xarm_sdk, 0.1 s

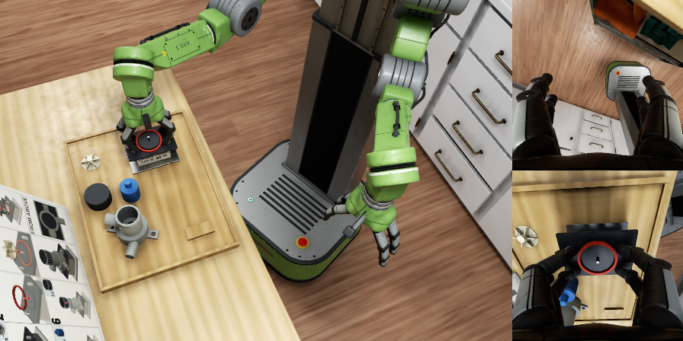R 487 -186 82, 0 0 -100, -89 45 0, 55, tips 19 -36 146, 18 35 146, -18 36 146, -18 -36 146. L 365 342 147, 0 0 -100, 0 -100 0, 126, tips 18 74 147, 18 -74 147, -18 -74 147, -18 74 147. Base. Camera 889 462 1114, -42 -33 -84, -68 73 5
right.set_servo_cartesian([487.0, -186.4, 82.4, -179.9, 0.1, -116.8])
right.set_gripper_position(370)
right.move_thumb(18.9, -35.6, 146.1)
right.move_index(18.4, 35.2, 146.1)
right.move_middle(-18.4, 35.7, 146.1)
right.move_ring(-18.4, -35.9, 146.2)
left.set_servo_cartesian([364.8, 342.0, 147.3, -179.9, 0.0, 0.0])
left.set_gripper_position(850)
left.move_thumb(18.4, 74.0, 146.6)
left.move_index(18.4, -74.1, 146.5)
left.move_middle(-18.4, -74.1, 146.5)
left.move_ring(-18.4, 74.1, 146.5)
base.move(0.0, 0.0, 0.0)

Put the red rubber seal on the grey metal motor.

right.set_servo_cartesian([491.6, -189.7, 98.8, -180.0, 0.1, -114.8])
right.set_gripper_position(380)
right.move_thumb(18.9, -35.4, 146.1)
right.move_index(18.4, 36.8, 146.5)
right.move_middle(-18.4, 36.7, 146.6)
right.move_ring(-18.4, -35.4, 146.2)
left.set_servo_cartesian([365.0, 342.1, 147.3, -180.0, 0.1, 0.0])
base.move(-0.1, 0.0, 0.0)
